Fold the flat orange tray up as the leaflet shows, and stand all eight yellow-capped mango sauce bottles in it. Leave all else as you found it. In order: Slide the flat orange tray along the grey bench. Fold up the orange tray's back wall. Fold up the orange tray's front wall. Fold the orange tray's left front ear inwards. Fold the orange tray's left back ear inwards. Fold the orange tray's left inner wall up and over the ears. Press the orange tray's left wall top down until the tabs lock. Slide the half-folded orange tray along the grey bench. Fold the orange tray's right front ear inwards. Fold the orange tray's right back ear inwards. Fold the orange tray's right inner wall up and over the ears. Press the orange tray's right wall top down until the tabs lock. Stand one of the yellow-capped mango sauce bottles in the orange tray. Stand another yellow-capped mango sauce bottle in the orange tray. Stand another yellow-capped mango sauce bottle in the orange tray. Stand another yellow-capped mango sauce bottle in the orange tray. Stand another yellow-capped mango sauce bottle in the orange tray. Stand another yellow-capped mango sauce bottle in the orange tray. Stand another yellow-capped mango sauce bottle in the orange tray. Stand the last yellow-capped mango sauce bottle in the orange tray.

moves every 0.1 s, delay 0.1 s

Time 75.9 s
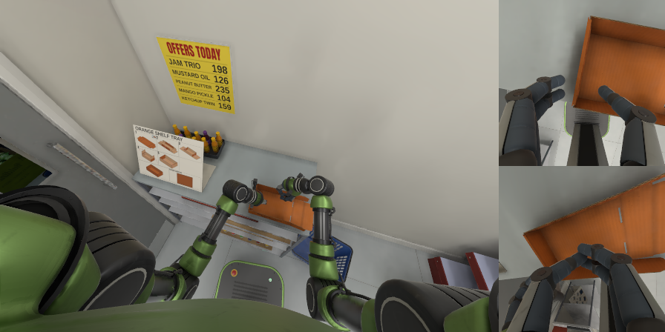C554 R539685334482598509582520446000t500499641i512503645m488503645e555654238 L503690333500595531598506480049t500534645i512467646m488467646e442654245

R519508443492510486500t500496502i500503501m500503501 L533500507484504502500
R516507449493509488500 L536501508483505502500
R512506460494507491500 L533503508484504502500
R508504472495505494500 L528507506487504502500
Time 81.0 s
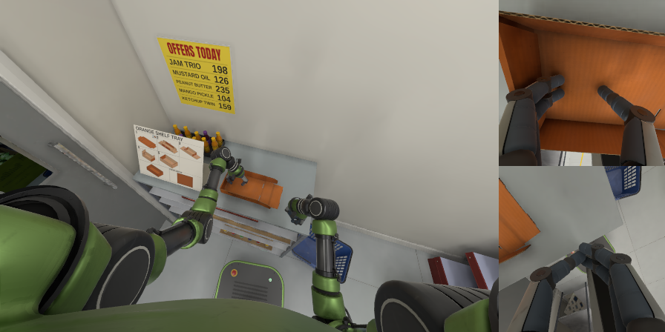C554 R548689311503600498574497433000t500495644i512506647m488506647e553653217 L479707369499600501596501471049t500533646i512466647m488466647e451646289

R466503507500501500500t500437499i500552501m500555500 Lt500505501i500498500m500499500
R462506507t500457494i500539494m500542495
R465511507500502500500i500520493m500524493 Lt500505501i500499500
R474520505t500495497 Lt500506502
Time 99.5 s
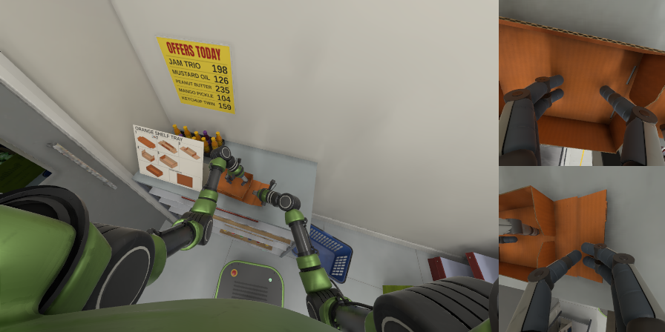C555 R511701344480588543591533474000t500492646i512507647m488507647e555654231 L479706367498600501596502471053t500536646i512465646m488465647e451646286

Rt500505498i500497499m500497499
R500499499t500508496i500494497m500494497 L500499499
Rt500510496i500492497m500492497
Rt500506497i500495498m500495498 Lt500502500i500498500m500498500
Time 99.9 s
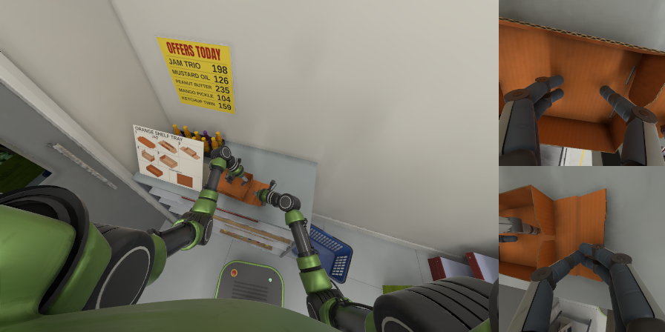C555 R511701344480588543591533474000t500496644i512504646m488505646e555654230 L479705367498600501596502471053t500536646i512465646m488465647e451646287

R502493498t500501500i500499500m500499500 L498500498500501500500
R506486497 L497501497500503499500
R511480495499500499500 L495503496500505499500
R516478494498501499500i500498499 L495504496500506498500
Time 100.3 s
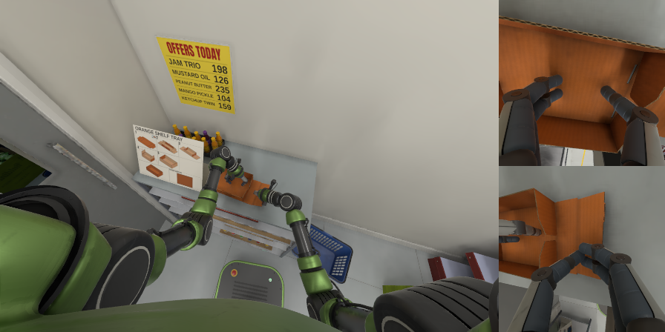C555 R513699343480588543591533474000t500495645i512504646m488505646e555654230 L479706367498600501595502469057t500537645i512464646m488464647e451647286

R524482493496502497500 L495505496499505499500
R531489492493504496500 L497505498500504499500
R539494490489505494500 L498506499
R546496489486507493500 L499507499
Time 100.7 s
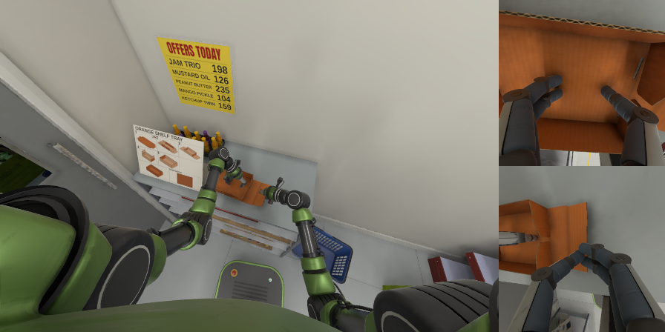C555 R521693341485591538591528470000t500495645i512504646m488505646e555654228 L477707366500600500593500463057t500538645i512464646m488464646e450646287

R551497489485508493500 L500508499
R553498489484509493500 L500508498499500500500
R553500488483509494500 L505508497
R552501488483509494500 L512508495
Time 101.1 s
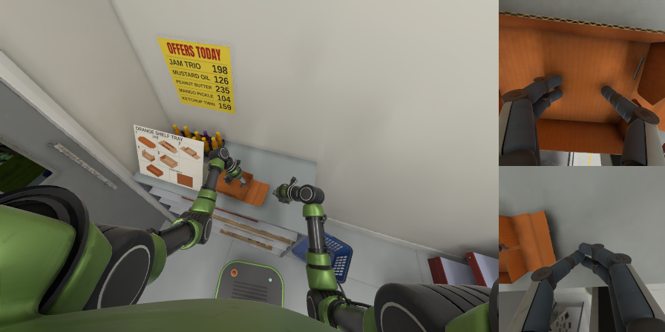C554 R539693337495597522589514458000t500495645i512504646m488505646e554654232 L477708367500600501593500463057t500538645i512463646m488464646e450646288

R548505488484509494500 L521508493m500500501
R542509488485508494500 L528508491i500502501
R533511489487507495500 L531508489m500502501
R524510491490505496500 L532508488t500503501
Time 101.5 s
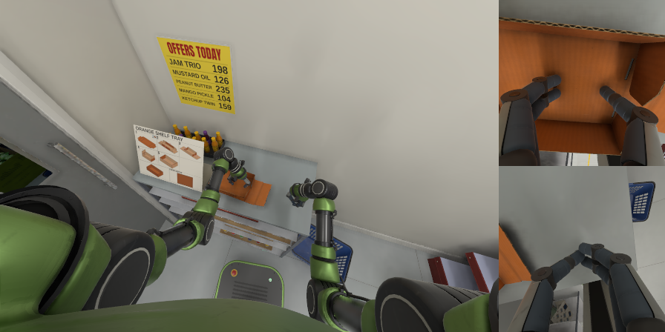C554 R556695332503600503585500447000t500495645i512504646m488505646e555654237 L484708366499600501593501463057t500535645i512461646m488461646e452646287

R514507495494503497500 L530508488t500504501i500504501m500504501
L527508489m500505500
L519505491i500505500m500506500
L510502494t500504501i500505500m500506500
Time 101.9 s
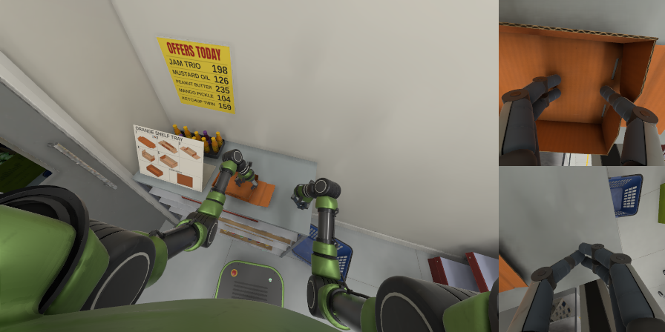C554 R561697331506600496583493444000t500495645i512504646m488505646e556654240 L494707363499600501593501463058t500536645i512461647m488462647e455647286

L501496497t500504501
L495491499t500504501
L486489503i500501500m500499500
L478491505t500499500i500498500m500498500
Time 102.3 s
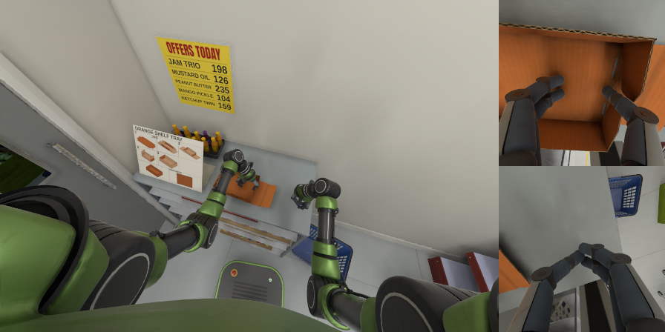C555 R560697330506600496583493445000t500495645i512504646m488505646e555654239 L494706362500600500593500463057t500540646i512466647m488466647e455647285

L471496507t500498499m500497500
L469499509
L474503508t500498499
L482506505i500499500
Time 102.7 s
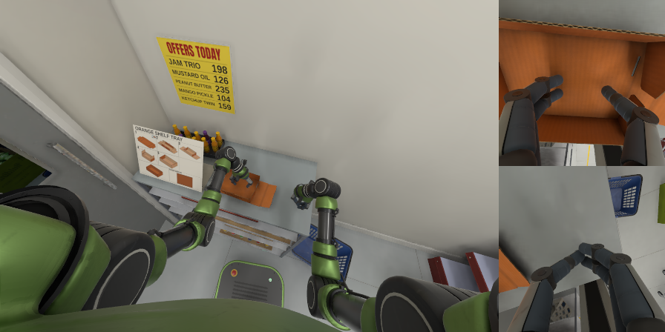C555 R560697330506600496583493445000t500495645i512504646m488505646e556654239 L485705365500600500593500463057t500538646i512464647m488464647e453647286

L491509502
L496510500501500501500
L499511499501500502500
L500510498501500503500
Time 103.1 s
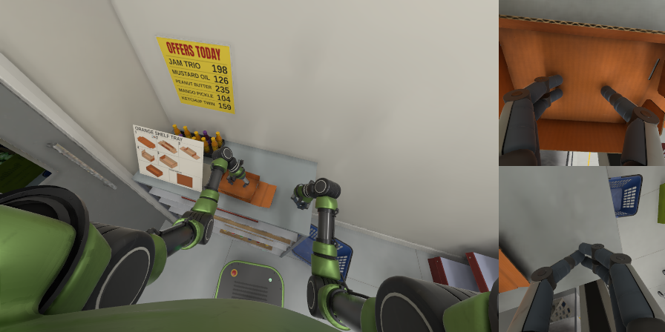C555 R560697330506600496583493445000t500495645i512504646m488505646e556654239 L481707366500600500593500463056t500537645i512464646m488464647e451646287

L500511498
R500500500 Lt500501501
hold
hold
Lt500502502
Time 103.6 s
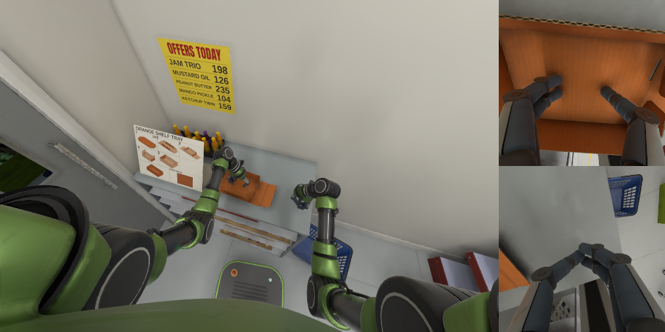C554 R561697331506600496583493445000t500495645i512504646m488505646e556654240 L482708367499600501593502463056t500537644i512463646m488463646e452646289

hold
R499500501
R499500502
hold
R500500501 Lt500503502
